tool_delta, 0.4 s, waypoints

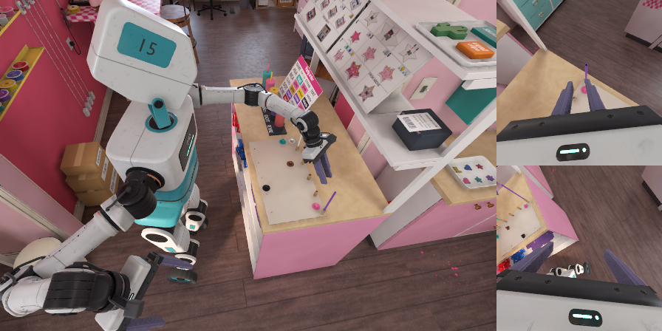R -158 687 121, 44 89 15, -41 34 -85, 128. L 347 810 563, 43 83 -36, -63 -1 -78, 30. Base. Camera 1878, 3 80 60, 100 -4 0

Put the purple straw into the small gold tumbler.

R500500500 L563525518497502505500 B500500500
